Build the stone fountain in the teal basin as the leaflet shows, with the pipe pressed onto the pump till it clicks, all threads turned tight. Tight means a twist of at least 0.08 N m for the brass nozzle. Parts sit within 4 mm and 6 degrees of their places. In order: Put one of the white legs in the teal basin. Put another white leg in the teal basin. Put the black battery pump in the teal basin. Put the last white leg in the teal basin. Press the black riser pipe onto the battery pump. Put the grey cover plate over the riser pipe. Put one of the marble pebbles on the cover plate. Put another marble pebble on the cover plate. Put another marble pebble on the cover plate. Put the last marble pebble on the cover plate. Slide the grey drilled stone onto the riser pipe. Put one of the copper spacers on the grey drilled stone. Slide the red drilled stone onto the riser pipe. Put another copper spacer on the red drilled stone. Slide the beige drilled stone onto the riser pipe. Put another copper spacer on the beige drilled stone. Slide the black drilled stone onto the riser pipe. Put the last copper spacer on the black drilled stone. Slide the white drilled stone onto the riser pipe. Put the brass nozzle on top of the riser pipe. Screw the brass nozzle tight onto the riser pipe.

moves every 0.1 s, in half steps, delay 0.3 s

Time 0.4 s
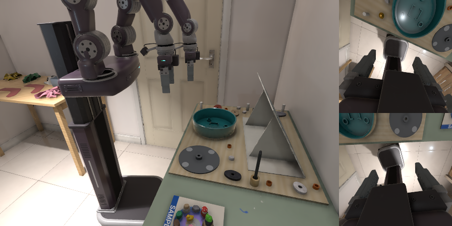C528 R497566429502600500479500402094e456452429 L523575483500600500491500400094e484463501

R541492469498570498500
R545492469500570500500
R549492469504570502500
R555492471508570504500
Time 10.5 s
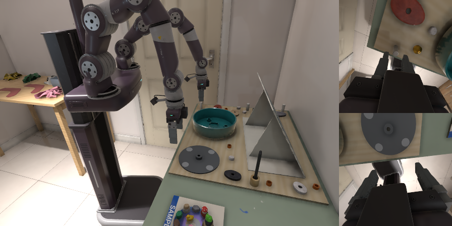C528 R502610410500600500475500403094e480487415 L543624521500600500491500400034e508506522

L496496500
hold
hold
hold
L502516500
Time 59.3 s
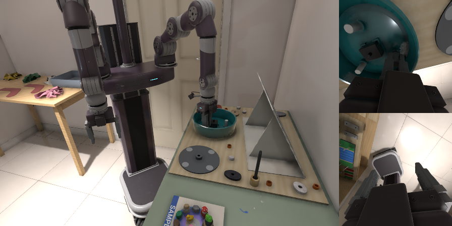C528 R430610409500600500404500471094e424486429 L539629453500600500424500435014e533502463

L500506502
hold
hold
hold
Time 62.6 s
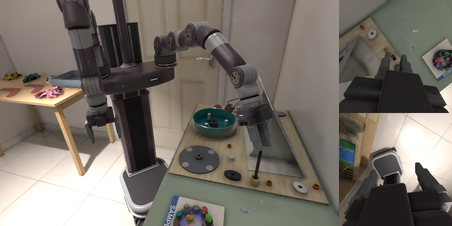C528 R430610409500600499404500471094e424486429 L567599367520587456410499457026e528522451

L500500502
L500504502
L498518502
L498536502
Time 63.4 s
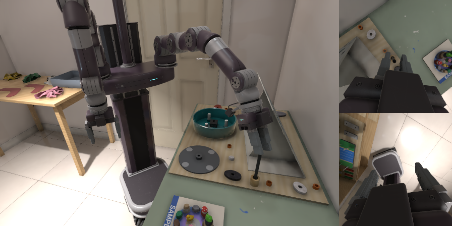C528 R430610409500600500404500471094e424486429 L568602367521587455410499457026e528526450

L500514504
L500504504
hold
L498498502
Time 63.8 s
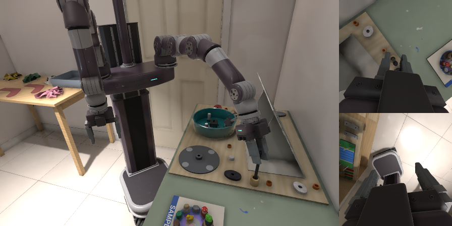C528 R430610409500600500404500471094e424486429 L568613367521587455410499457026e528532450

L498498502500500500474
hold
hold
hold
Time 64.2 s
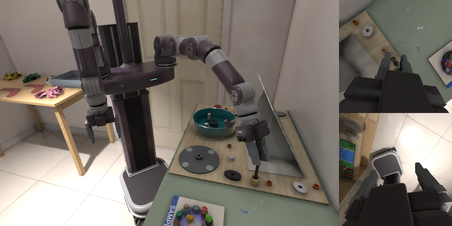C528 R430610409500600500404500471094e424486429 L568614367521587455410499457026e528533450

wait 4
L498498506
hold
L498498504500500500500
hold
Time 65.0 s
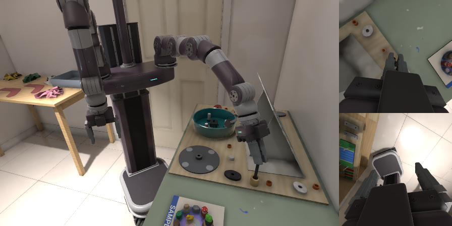C528 R430610409500600500404500471094e424486429 L568614367521587455410500457011e528533450

hold
L498478504
L498460504
L500450504
L498450506
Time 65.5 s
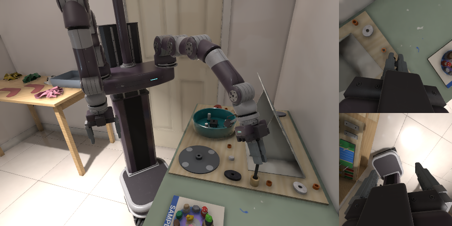C528 R430610409500600500404500471094e424486429 L567614367521587455410500457011e528532450

L494454512
L487460526
L475464551500502500500
L462466575502502500500
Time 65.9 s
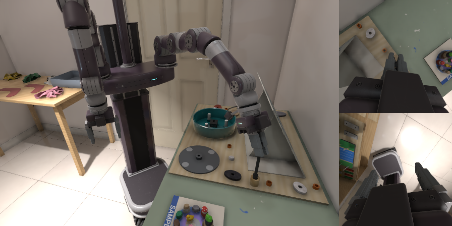C528 R430610409500600500404500471094e424486429 L567604367521587455410500457011e528524451

L456466589502502500500
L454468593
L458472595502504502500
L460476595502506502500
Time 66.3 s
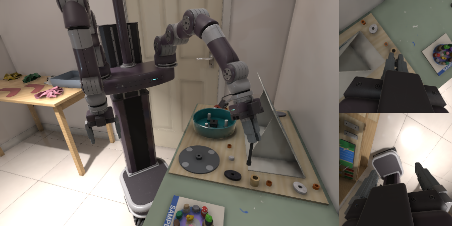C528 R430610409500600500404500471094e424486429 L562597377521586454409500458011e525506456

L468482587502506502500
L474490581502506502500
Re500500498 L478494583502506502500e482486564
L478498595502508500500
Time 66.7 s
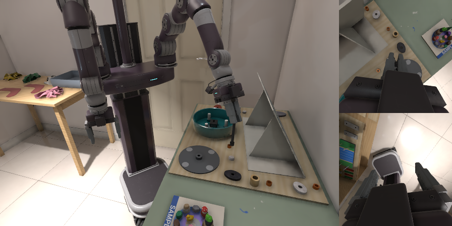C528 R430610409500600500404500471094e424486429 L553590397520586454408500460011e521488466

L475504603500510500500
L477508607500512502500
Re500500498 L481510608502512502500e478502577
Re500500496 L483514608502512500500e482494566
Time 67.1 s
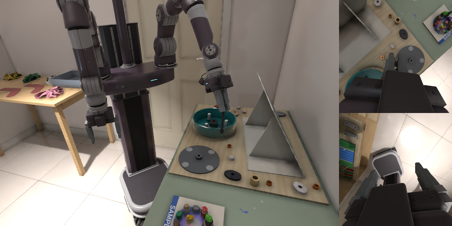C528 R430610409500600500404500471094e424487429 L549588415518587453406500465010e516485482

L485516602502512500500e495486546
Re500500502 L488518600502512500500e507480530
L490522588500510500500e513486520
L490526566500508500500e516498514
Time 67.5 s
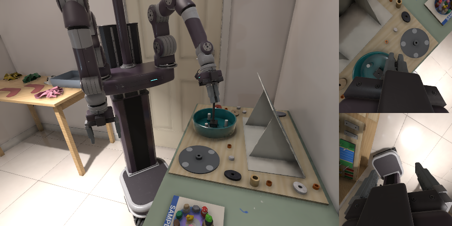C528 R430610409500600500404500471094e424486428 L544590439513586451404500473010e510486501

L495520540502506500500e512502506
L498512518e506502502
Le502500500
hold
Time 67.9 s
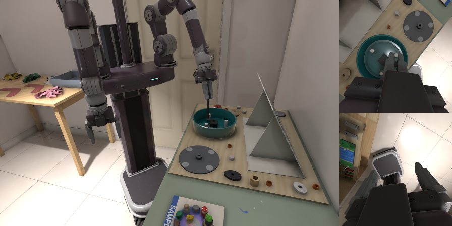C528 R430610409500600500404500471094e424486428 L542595457509586450402500481010e511483507

hold
hold
hold
hold
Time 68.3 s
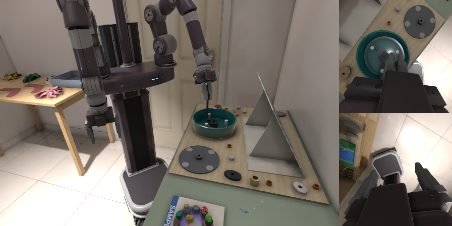C528 R430610409500600500404500471094e424486428 L542596459509587451402500482010e512484507

hold
Re500500502 L516500504498500500500e520498494
L532502509e532500491
Re500500500 L540504511e534502495
L536502509498498498500e526506497
L522504507
L510506504498500498500
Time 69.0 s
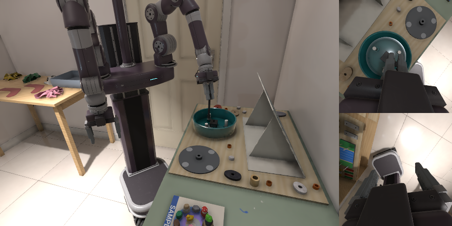C528 R430610409500600499404500471094e424486429 L545597460508587451402499482010e516484506

L502508502498500498500
L500508502
L500508502
L500508502
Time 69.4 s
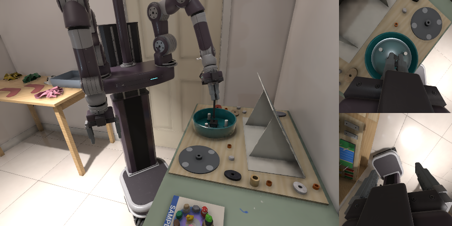C528 R430610409500600500404500471094e424486428 L551598461509586450402500482010e521485505

L498506502
L498506502
hold
hold
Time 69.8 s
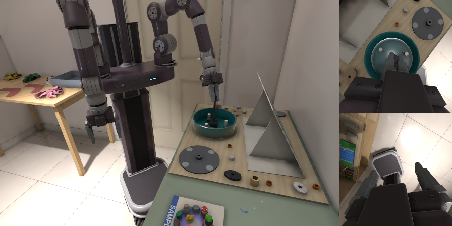C528 R430610409500600500404500471094e424486428 L551600461509586449402500482010e521487505

hold
Re498504510 L498504502
L498508502
L498508502
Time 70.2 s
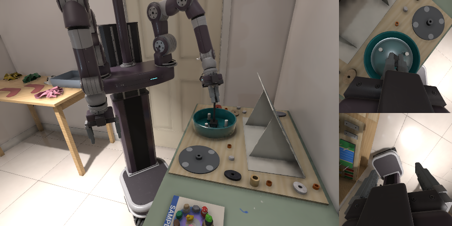C528 R430610409500600500404500471094e424486428 L551601461509586449402500482010e521488505

L500508502
L500512502
L498514502
L498514502
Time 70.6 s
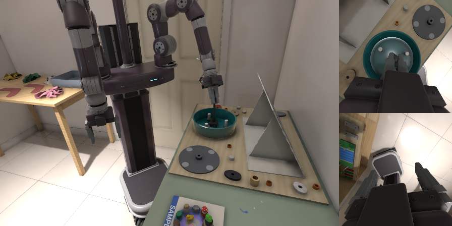C528 R430610409500600499404500471094e423487430 L551603461510586449402500482010e521490505

hold
hold
L498506502
L498500502
hold
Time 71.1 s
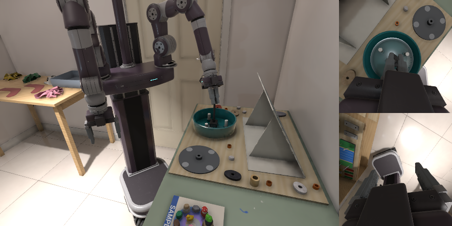C528 R429610409500600499404500471094e424487430 L551603461510585449402500482010e522491505

hold
hold
L498500502500500500510
hold
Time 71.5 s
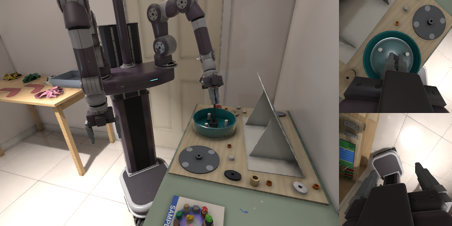C528 R430610409500600500404500471094e423487430 L551603461510586449402500482010e521490505

hold
hold
L500494502
L498474502
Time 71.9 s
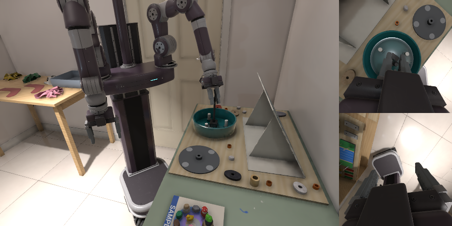C528 R430610409500600500404500471094e424487430 L551604461510586449402500482020e521490505

L498454502
L498442502
L498436500502504502526
L494432494508514502500
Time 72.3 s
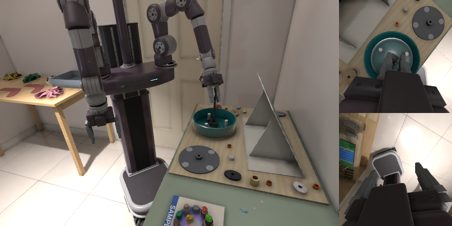C528 R430610409500600500404500471094e424487430 L551600461510586449402500482020e521489505

L488436484516528502500
L475472465526542503500
L465514449534554499500
L463538441536558495500
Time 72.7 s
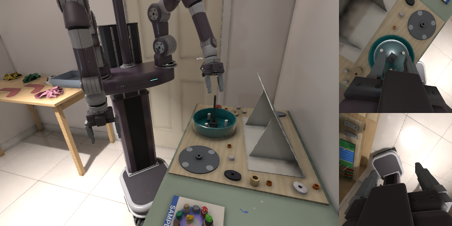C528 R430610409500600500404500471094e423487430 L551588460507587451401500486046e517477507

L464544437536558491500
L464548437534558487500
L465550439532560483500
L468550437528560481500
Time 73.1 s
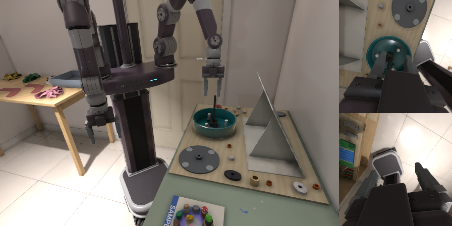C528 R430610409500600499404500471094e424487430 L543589448493597477404500529046e521474493

L470552433527560477500
L472552433525558473500
L472550433521558471500
L474550431517558468500
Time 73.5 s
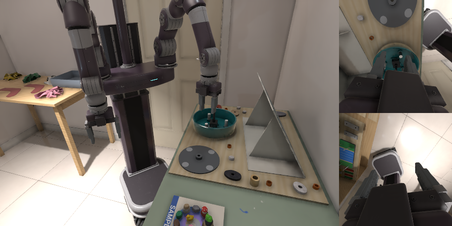C528 R430610409500600499404500471094e423487430 L536601434502600503427499568046e519484472

L474554429513560464500
L476554431509558464500
L478554435505554466500
L483548452501542474500
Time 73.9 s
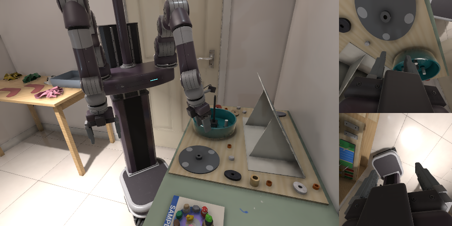C528 R430610409500600499404500471094e423487430 L530613419528595512463499593046e508500455

L491540472498528484500
L498520490498514492500
L502506500
hold
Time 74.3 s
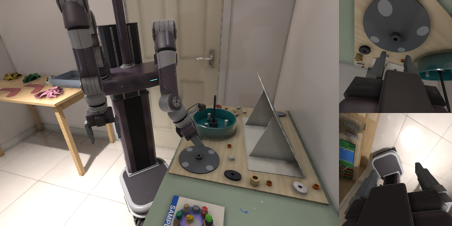C528 R429610409500600500404500471094e423487430 L525624406551586502497499600046e496516446

hold
hold
hold
hold
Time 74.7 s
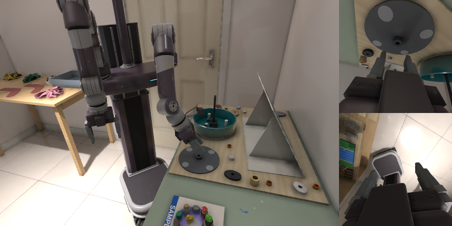C528 R429610409500600500404500471094e423487430 L525626405553585500501500600046e494520445

L502498504
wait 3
L502522502
L502544502
L500546502
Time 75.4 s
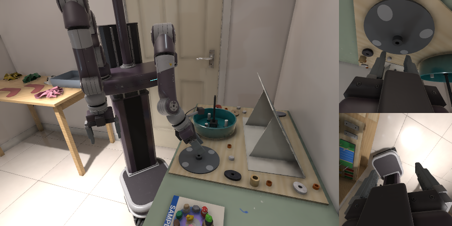C528 R429610409500600500404500471094e423487430 L525626406553585500501500600046e494520445

L500534500
L500520502
L500506502
hold
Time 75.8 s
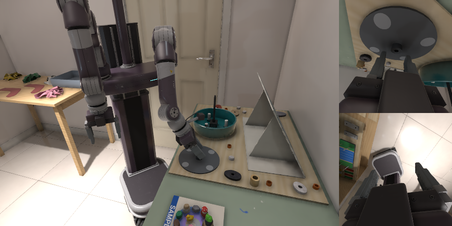C528 R429610409500600500404500471094e423487430 L525633406553585500501499600046e494526444

L500500502
L500500502500500500460
L500498502500500500460
L500498502500500500460
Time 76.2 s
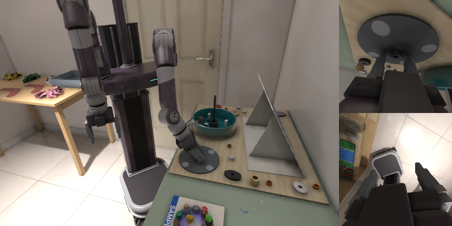C528 R429610409500600500404500471094e423487430 L525636405553585500501500600046e494529444

hold
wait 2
L502476504
L502452506
L506434520
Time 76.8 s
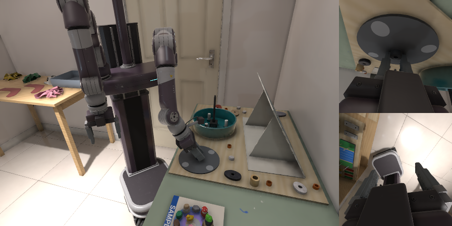C528 R429610409500600500404500471094e423487430 L525636405553585500501499600027e494529444

L511422536500500500500
L517418550500502500500
L519418560
L520420565502502498500
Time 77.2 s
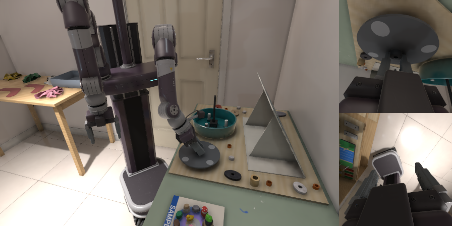C528 R429610409500600500404500471094e423487430 L526628407552585499502500600027e495520446

L522422565
L520424565502502500500
L520422565
L520424565502502500500
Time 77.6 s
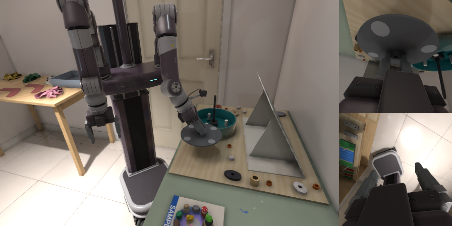C528 R429610409500600500404500471094e423487430 L529611418553585498504501600027e497501454

L521430561
L517444548
L511460534502500498500
L506478518
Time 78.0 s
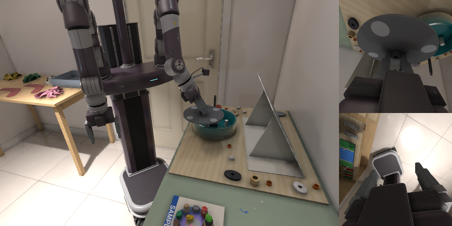C528 R430610409500600500404500471094e423487430 L534594431552585497506500600027e500485468

hold
L500496504
hold
L502498506
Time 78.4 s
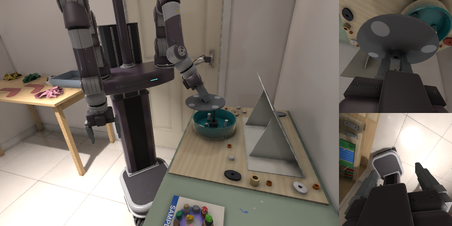C528 R430610409500600500404500471094e423487430 L537586439553585497506499600027e500477476

L513498522
L527500545
L540500563
L548500573
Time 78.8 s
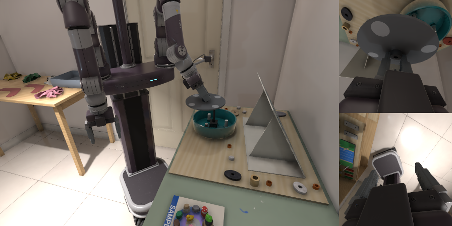C528 R430610409500600500404500471094e423487430 L537586439553585497506499600027e500477477

L550500577
L546502571
L533506555
L519508534
